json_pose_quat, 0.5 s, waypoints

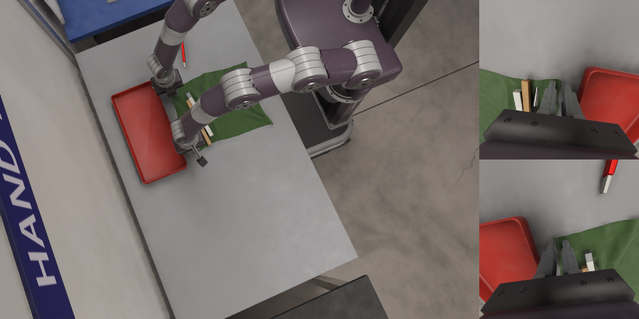R 539 -90 20, 1 0 -100, -100 -1 -1, 16. L 542 126 18, -1 -1 -100, 100 1 -1, 16. Base. Camera 514 528 1462, -7 -21 -98, -93 38 -1
{"right": {"position": [0.539, -0.090, 0.020], "rotation": [0.005, -0.711, 0.704, -0.002], "gripper": 0.016}, "left": {"position": [0.542, 0.126, 0.018], "rotation": [0.000, -0.705, -0.709, 0.004], "gripper": 0.016}, "base": [0.000, 0.000, 0.000]}

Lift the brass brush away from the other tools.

{"right": {"position": [0.508, -0.140, 0.058], "rotation": [0.006, -0.678, 0.735, -0.003], "gripper": 0.038}, "left": {"position": [0.513, 0.102, 0.061], "rotation": [0.000, -0.687, -0.726, 0.002], "gripper": 0.035}}
